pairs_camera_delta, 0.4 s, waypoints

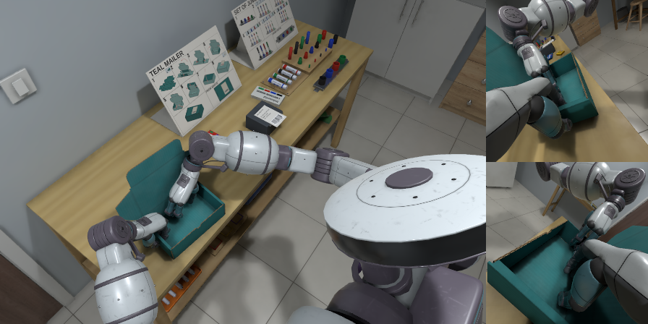R -208 159 1286, -11 57 81, -56 64 -53, 44, tips 21 26 153, 29 90 155, 6 90 154. L -280 263 1193, -1 62 79, -53 66 -53, 5, tips 20 -50 151, 29 -72 154, 6 -79 152. Base. Camera 1920, 2 -62 -79

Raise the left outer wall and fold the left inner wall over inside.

R: position x=-19 y=-7 z=+14 rotation rx=+0.2 ry=-0.1 rz=+0.0 grip=+1 thumb thumb_x=+0 thumb_y=+0 thumb_z=+0 index index_x=+0 index_y=+0 index_z=+0 middle middle_x=+0 middle_y=+0 middle_z=+0 | L: position x=-20 y=-11 z=+9 rotation rx=+0.2 ry=-0.9 rz=+0.0 grip=-5 thumb thumb_x=+3 thumb_y=-24 thumb_z=-10 index index_x=+0 index_y=+19 index_z=-7 middle middle_x=+0 middle_y=+3 middle_z=-1 | base forward=+0 left=+0 turn_left=+0.0
